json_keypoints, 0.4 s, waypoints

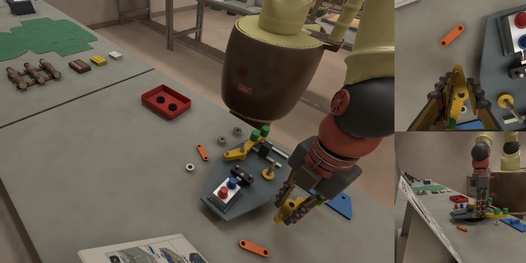R 577 312 80, 1 1 -100, -34 -94 -1, 25. Base. Camera 888 255 504, -60 -39 -70, -61 79 8
{"arm": {"points": [576.0, 311.3, 199.9, 585.0, 333.2, 80.1, 569.9, 291.0, 79.7]}, "base": [0.0, 0.0, 0.000]}

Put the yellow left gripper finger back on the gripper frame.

{"arm": {"points": [531.5, 261.5, 262.1, 529.3, 278.3, 142.1, 533.4, 245.6, 142.0]}, "base": [0.1, -0.1, 0.000]}
